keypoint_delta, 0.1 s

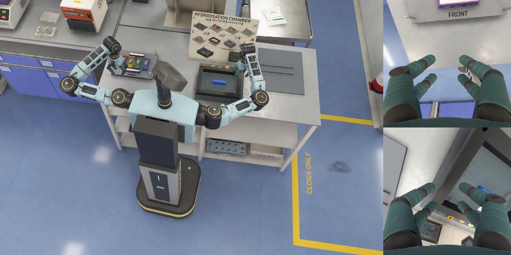R 347 1548 1229, 0 100 0, -92 0 -39, 37, tips 19 -27 131, 19 27 131, -19 27 131, -19 -27 131. L -388 1499 1201, 0 100 0, 98 0 -22, 38, tips 19 27 131, 19 -27 131, -19 -27 131, -19 27 131. Base. Camera 1660, 2 88 48, 100 -3 0

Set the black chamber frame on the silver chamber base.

R499497496504500502496500498t500500500i500500500m500500500r500500500 L527502502496500501504500499i500499500m500499500r500500500 B500500500
